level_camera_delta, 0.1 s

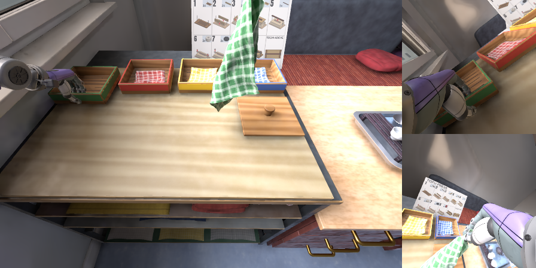R 95 58 374, 13 97 21, 52 -24 82, 0, tips 17 44 124, 22 53 126, 5 43 123, -12 47 122. L -421 381 489, 0 99 17, -1 17 -99, 20, tips 15 -29 124, 21 -65 126, 4 -64 126, -12 -65 122. Base. Head 0 50. Camera 435, 0 77 64, 100 0 0

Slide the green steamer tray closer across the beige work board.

R500500500t505541474i496471485m501491495r500500500 L500500500500500500490t500496501i500506500m500506500r500505500 B500500500 E500500
